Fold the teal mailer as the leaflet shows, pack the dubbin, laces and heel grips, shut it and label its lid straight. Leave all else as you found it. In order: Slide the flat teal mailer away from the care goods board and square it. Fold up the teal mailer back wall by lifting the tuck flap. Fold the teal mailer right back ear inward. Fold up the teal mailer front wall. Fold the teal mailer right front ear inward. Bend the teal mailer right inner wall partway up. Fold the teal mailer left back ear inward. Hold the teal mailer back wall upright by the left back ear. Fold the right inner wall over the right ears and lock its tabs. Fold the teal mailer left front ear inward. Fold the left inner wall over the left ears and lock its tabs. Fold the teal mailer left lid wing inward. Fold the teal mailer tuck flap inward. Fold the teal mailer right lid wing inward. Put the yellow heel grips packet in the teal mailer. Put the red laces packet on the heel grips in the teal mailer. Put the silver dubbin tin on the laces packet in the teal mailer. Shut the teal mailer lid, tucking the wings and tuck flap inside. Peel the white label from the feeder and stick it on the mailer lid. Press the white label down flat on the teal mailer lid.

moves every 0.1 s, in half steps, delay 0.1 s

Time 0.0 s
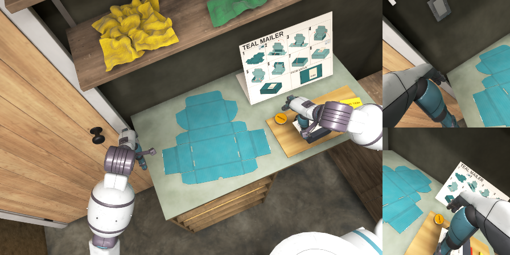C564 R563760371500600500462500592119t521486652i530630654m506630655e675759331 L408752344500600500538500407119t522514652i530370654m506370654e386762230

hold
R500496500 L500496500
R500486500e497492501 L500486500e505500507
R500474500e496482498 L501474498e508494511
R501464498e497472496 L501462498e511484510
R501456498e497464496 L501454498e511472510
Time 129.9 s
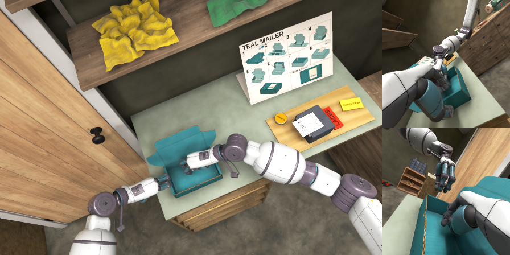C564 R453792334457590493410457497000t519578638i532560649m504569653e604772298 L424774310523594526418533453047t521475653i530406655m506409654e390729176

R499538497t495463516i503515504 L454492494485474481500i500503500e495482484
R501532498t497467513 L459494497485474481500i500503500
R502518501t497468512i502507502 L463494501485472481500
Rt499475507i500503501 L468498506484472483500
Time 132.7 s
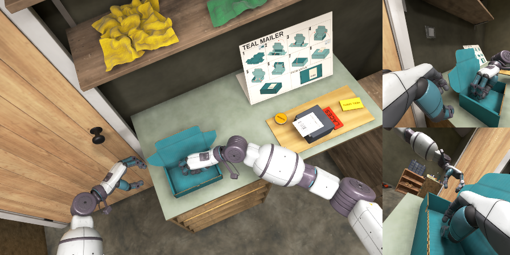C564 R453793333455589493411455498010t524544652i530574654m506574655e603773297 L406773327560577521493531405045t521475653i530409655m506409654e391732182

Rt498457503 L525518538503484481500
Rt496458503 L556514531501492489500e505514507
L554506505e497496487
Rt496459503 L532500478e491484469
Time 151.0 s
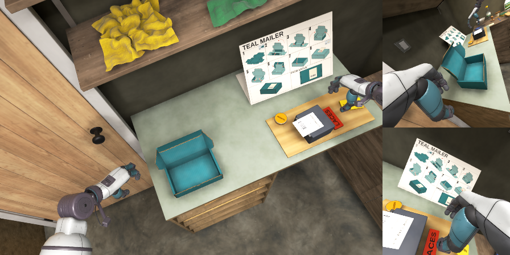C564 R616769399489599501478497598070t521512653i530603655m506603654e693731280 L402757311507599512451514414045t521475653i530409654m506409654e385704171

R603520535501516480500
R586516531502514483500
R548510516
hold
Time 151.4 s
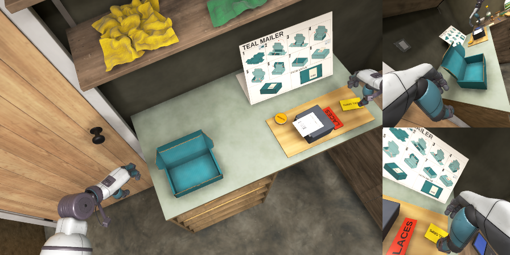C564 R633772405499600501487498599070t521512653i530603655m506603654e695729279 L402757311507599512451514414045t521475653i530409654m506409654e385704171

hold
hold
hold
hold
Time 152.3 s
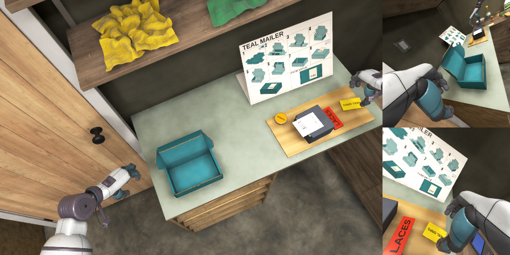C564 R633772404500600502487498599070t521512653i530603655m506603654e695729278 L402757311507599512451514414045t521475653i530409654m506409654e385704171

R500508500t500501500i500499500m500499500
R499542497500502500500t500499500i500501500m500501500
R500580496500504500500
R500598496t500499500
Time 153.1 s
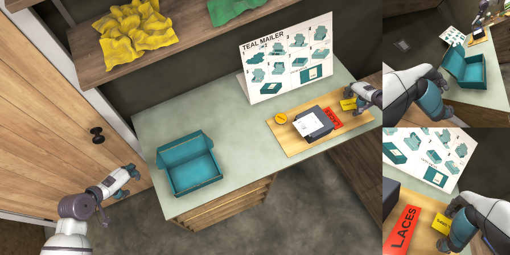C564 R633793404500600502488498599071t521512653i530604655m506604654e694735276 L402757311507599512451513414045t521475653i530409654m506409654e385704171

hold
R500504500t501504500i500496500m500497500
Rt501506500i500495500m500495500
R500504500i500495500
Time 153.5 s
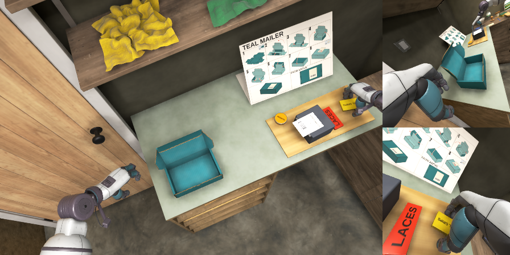C564 R633793403500600501488499599067t521513653i530600655m506601654e694736276 L402757311507599512451514414045t521475653i530409654m506409654e385704171

Ri500495500m500495500
Ri500495500m500495500
Rt500505500i500495500m500495500
Rt500505500i500495500m500495500
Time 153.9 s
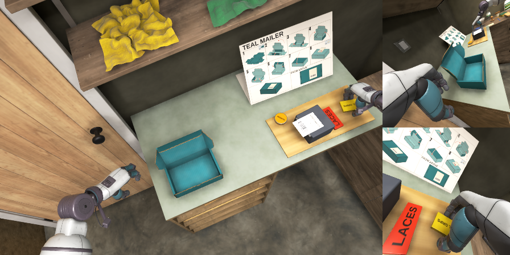C564 R633793403500600501488499599060t521515653i530595655m506595654e694736276 L402757311507599512451514414045t521475653i530409654m506409654e385704171

Rt500506500i500495500m500495500
Ri500495500m500495500
Rt501506500i500495500m500495500
Rt501506500i500495500m500495500
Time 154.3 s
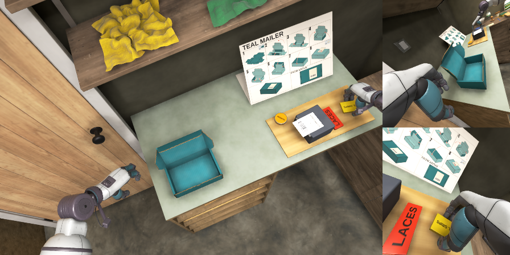C564 R633793403500600501488498599052t521517653i530589655m506589654e694736276 L402757311507599512451514414045t521475653i530409654m506409654e385704171

Rt501506500i500495500m500495500
Rt501501500i500494500m500495500
Rt501502500i500499500m499500500
Rt501507499i500497499m500500499
Rt501513499i500495498m500499499
Rt501515499i500493498m501497499
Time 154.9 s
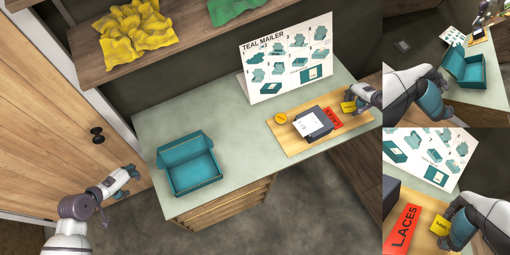C564 R633793403500600502488498599049t521517653i530587655m506587654e694736276 L402757311507599512451514414045t521475653i530409654m506409654e385704171

hold
Rt501514499i500493499m500496499
Rt501514499
hold
hold
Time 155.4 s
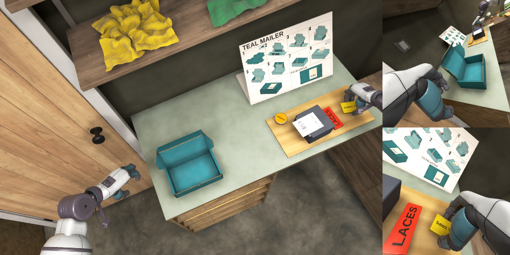C564 R633793403500600501488499599047t521519653i530586655m506586654e694735276 L402757311507599512451514414045t521475653i530409654m506409654e385704171

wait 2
R501498503
R501486503
R499460502
R500430500
R500408500
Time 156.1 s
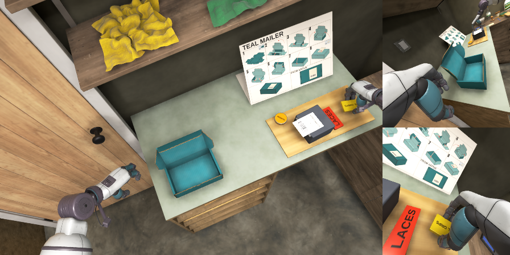C564 R633784404500600502488498599046t521519653i530586655m506586654e695733277 L402757311507599512451514414045t521475653i530409654m506409654e385704171

R500400500
R500420500
R500460500
R500492500
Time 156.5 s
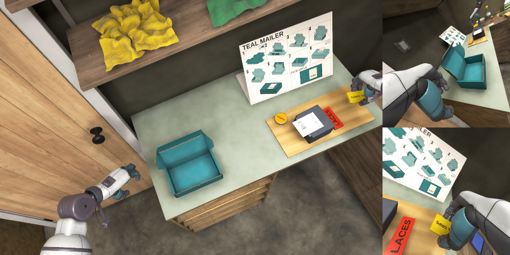C564 R633771403500600502488498599046t521519653i530586655m506586654e696729278 L402757311507599512451514414045t521475653i530409654m506409654e385704171

hold
hold
hold
R461498475500490500500
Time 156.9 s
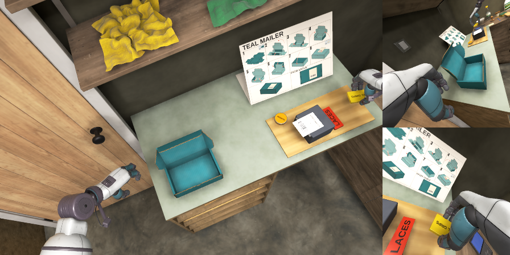C564 R633770403500600502488498599046t521519653i530586655m506586654e696729278 L402757311507599512451514414045t521475653i530409654m506409654e385704171

R423496453500480500500
R401494440500474500500e499502502
R401494440498474499500e495504506
R401494442498474499500e491508509
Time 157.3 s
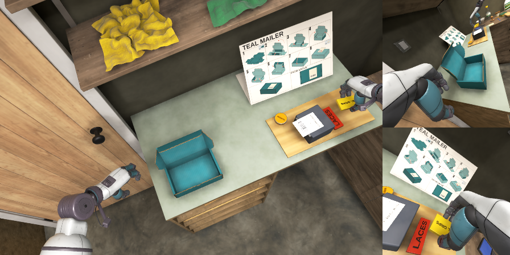C564 R616769393500600502473498596046t521519653i530586655m506586654e696729278 L402757311507599512451513414045t521475653i530409654m506409654e385704171

R400496444499474502500e486512511
R402496445499474502500
R400494444499472502500
R400496444497472501500
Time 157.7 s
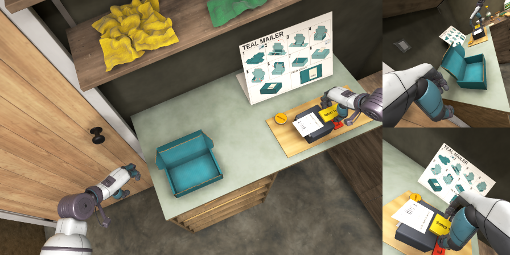C564 R593768380500600502453498588046t521519653i530586655m506586654e692733280 L402757311507599512451513414045t521475653i530409654m506409654e385704171

R400496446499472502500
R400496446499470502500
R401498447500470500500
R400498449498470499500e458520533
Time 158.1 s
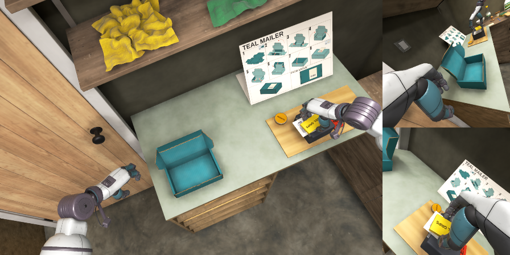C564 R573768370499600502436498577046t521519653i530586655m506586654e685738285 L402757311507599512451513414045t521475653i530409654m506409654e385704171

R399498448497470501500
R400496450499470502500
R400498450499468502500
R400498450499468502500
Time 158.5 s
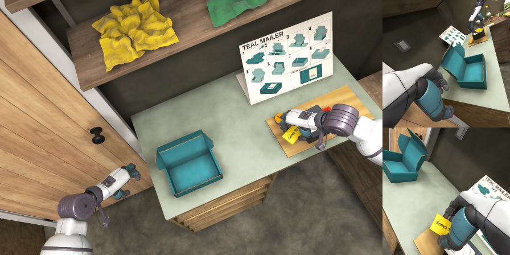C564 R555767361499600501423498564046t521519653i530586655m506586654e674742293 L402757311507599512451513414045t521475653i530409654m506409654e385704171

R399498452500466500500
R397498451500466500500
R396500453499466502500
R398500454499466502500e423514537
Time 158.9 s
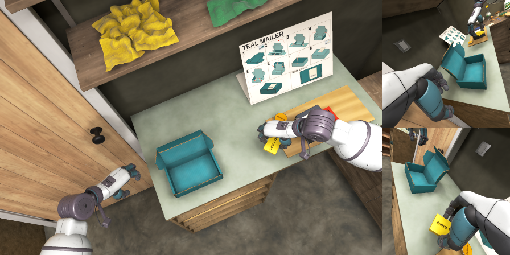C564 R531767349499600501409498541046t521519653i530586655m506586654e660747300 L402757311507599512451513414045t521475653i530409654m506409654e385704171

R398500454499464502500e420510538
R397498456500464500500e415508535
R397500456500464500500
R396500458499466502500
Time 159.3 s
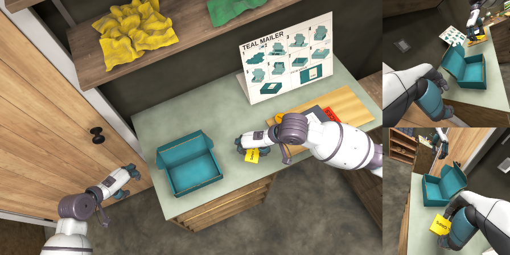C564 R513767342499600501402499519046t521519653i530586655m506586654e642749307 L402757311507599512451513414045t521475653i530409654m506409654e385704171

R395504459499470502500
R393510463499474502500
R393514467500478500500
R394520470500478500500
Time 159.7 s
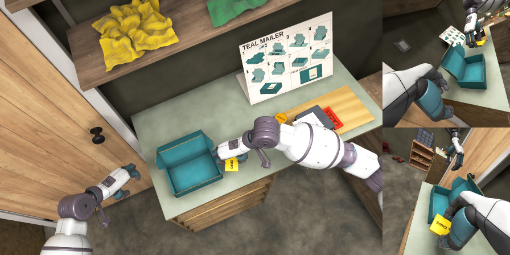C564 R491769334499600500400499500046t521519653i530586655m506586654e622751312 L402757311507599512451513414045t521475653i530409654m506409654e385704171

R394522475500478500500
R392524483
R391526489501494503500e405500501
R397538494
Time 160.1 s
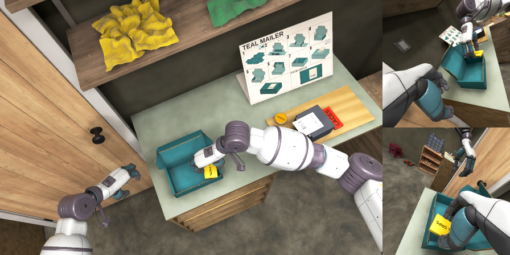C564 R466774329499600499401499489046t521519653i530586655m506586654e601751313 L402757311507599511451513414045t521475653i530409654m506409654e385704171

R413552498
R448576500
R481592502
R501580503
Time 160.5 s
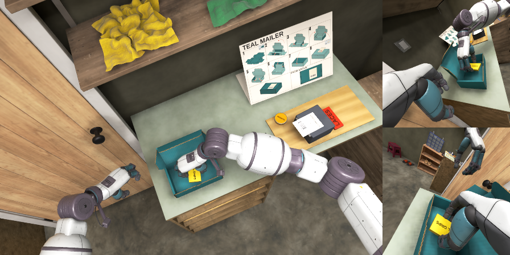C564 R456788329499600499401499489046t521519653i530586655m506586654e590756309 L402757311507599512451513414045t521475653i530409654m506409654e385704171

R505550503
R504520502
hold
hold
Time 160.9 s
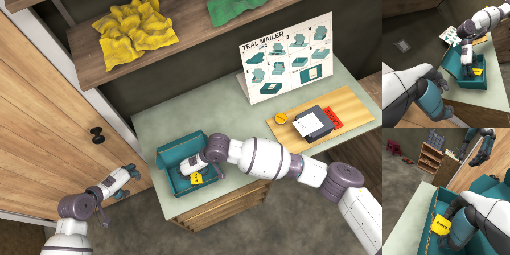C564 R457794330498600500401498489046t521519653i530586655m506586654e591759307 L402757311507599512451513414045t521475653i530409654m506409654e385704171

hold
R502502501t500510499i500494499m500497500
Rt500503500i500498500m500499500
Rt500499500i500501500m500500499
Rm500500499
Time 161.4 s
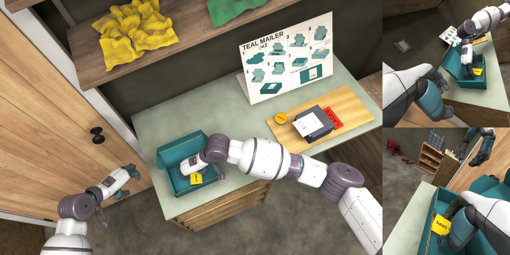C564 R457794330498600500401498489047t521519653i530587655m506587655e592759307 L402757311507599512451514414045t521475653i530409654m506409654e385704171

Rt500499500i500501500m500501500 L500500500
Rt500499500i500501500m500501500
Rt500497500i500503500m500503500
Rt501494500i500509500m500509500
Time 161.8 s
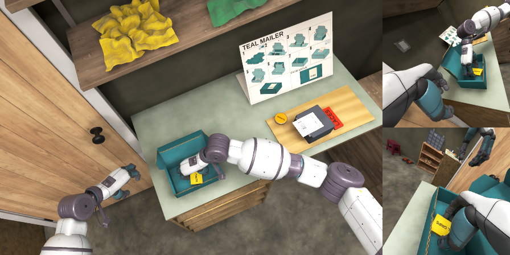C564 R457794330498600500401498489051t521517653i530589655m506588654e591759307 L402757311507599512451514414045t521475653i530409654m506409654e385704171

Rt501492500i500511500m500511500
hold
Rt501495500
hold
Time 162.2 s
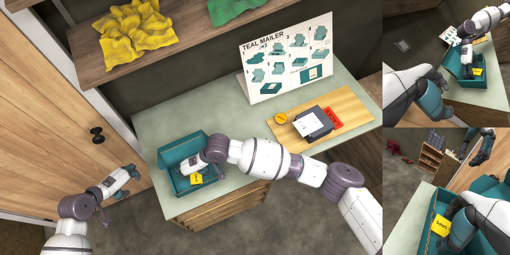C564 R457794330498600500401498489068t521511653i530599655m506599654e591759307 L402757311507599512451514414045t521475653i530409654m506409654e385704171

hold
Rt500499499
R500496500t500500499
R500468500t500501499
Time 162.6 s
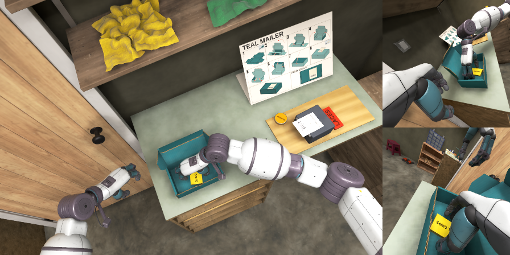C564 R457794330498600500401498489070t522509653i530600655m506600654e592759307 L402757311507599512451514414045t521475653i530409654m506409654e385704171

R500434500t500503500
R499414502t500504501
R507420499t500501501i500503500m500503500e502462523
R542434497498506499500t499496500i500507499m500507500
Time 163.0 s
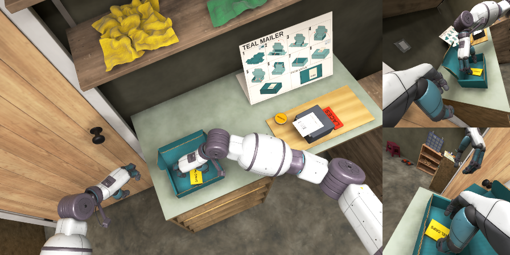C564 R458780330498600500401498489067t522513653i530600655m506600654e591753311 L402757311507599512451514414045t521475653i530409654m506409654e385704171

R585450497498512499500t499492500i500510500m500510500
R611466503500514500500t500489500i500511500m500511500
R615470512500514500500t500488500i500511500m500511500
R615476521498514499500t500488500i500510500m500511500
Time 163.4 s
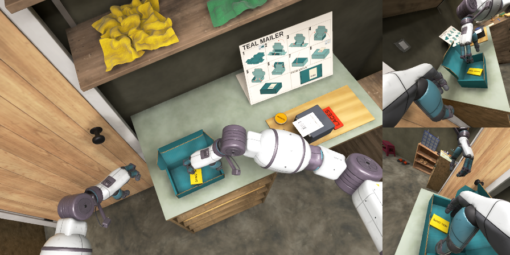C564 R480770331497600501400497500095t521500653i530615655m506615654e610752312 L403757311507599512451514414045t521475653i530409654m506409654e385704171

R612480526498514499500t500489500i500510500m500511500
R611486533498512499500t500490499i500511500m500511500e603486492
R611490537499514497500t500493499i500505500m500509500
R611492542499518497500i500504499
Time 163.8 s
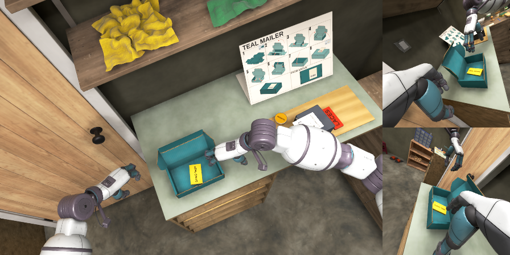C564 R499767337498600501400498508118t521488652i530627654m505627655e631750310 L402757311507599512451514414045t521475653i530409654m506409654e385704171

R610496541498524499500i500502500
R608498544498528499500
R607502546498530499500
R607500550501530498500
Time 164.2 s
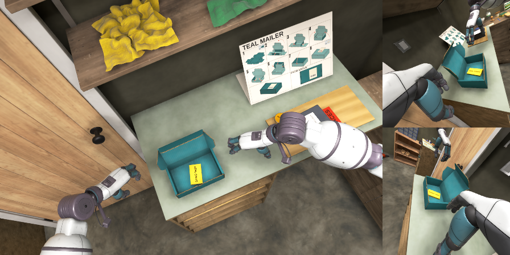C564 R524767347498600500404498529119t521487652i530629654m505629654e650748304 L402757311507599512451514414045t521475653i530409654m506409654e385704171

R607502550501530498500
R607500550501528498500
R605500550500528500500e578472466
R605498550500528500500
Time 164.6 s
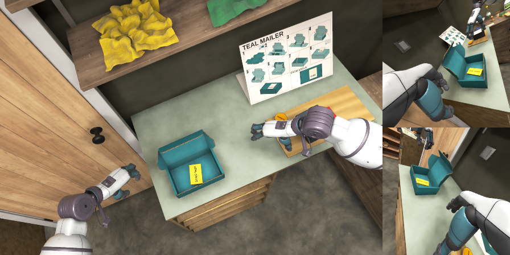C564 R546767357498600501412498548119t521487652i530629654m505629654e667744297 L402757311507599512451514414045t521475653i530409654m506409654e385704171

R605500550500528500500
R605502550499528497500
R606500552501530498500
R606500552501532498500
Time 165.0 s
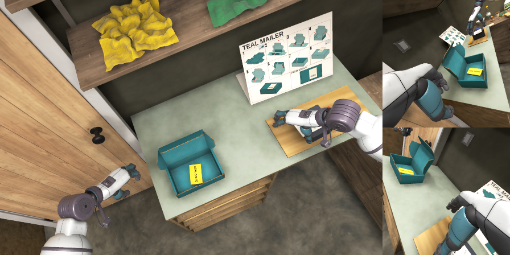C564 R565767366498600501422498563119t521487652i530629654m505629654e680739290 L402757311507599512451514414045t521475653i530409654m506409654e385704171

R606500552500532500500
R605504550500530500500
R605506550501530498500
R605512550501530498500e541470469
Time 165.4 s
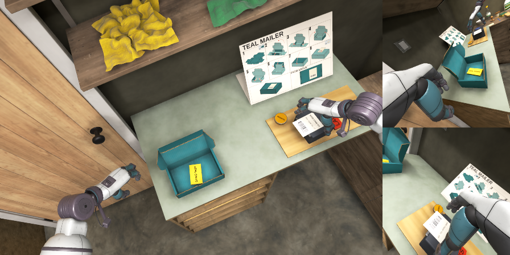C564 R587767376498600501438498578119t521487652i530629654m505629654e690734282 L402757311507599512451514414045t521475653i530409654m506409654e385704171

R605514550501530498500e538468470
R603520549501530498500
R596522545501528498500
R561516529500518500500
